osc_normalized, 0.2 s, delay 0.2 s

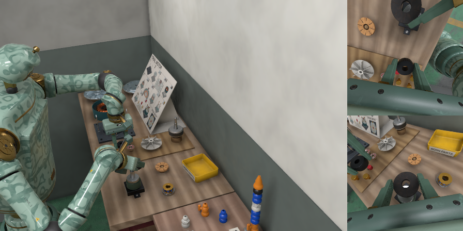R 499 -64 129, 37 67 -64, 88 -48 0, 55. L 445 36 155, 2 1 -100, -96 -29 -2, 35. Camera 600 -1172 973, 5 86 -50, 100 -8 -4

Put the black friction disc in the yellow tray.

[0.268, 0.079, -0.068, -0.003, -0.004, -0.130, 0.19, 0.000, 0.000, 0.000, 0.000, 0.000, 0.000, 0.54]
